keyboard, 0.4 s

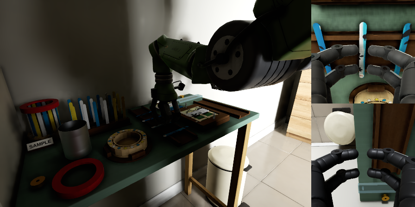R 322 210 776, 0 100 -1, -83 0 -55, 12, tips 18 -14 131, 18 14 130, -18 14 131, -18 -14 130. L 24 258 532, 0 100 0, 53 0 -85, 13, tips 18 14 131, 18 -15 131, -18 -15 131, -18 14 130. Base. Camera 280, -1 33 95, 100 4 0

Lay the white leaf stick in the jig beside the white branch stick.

R> x1 L> a1 f10 x1
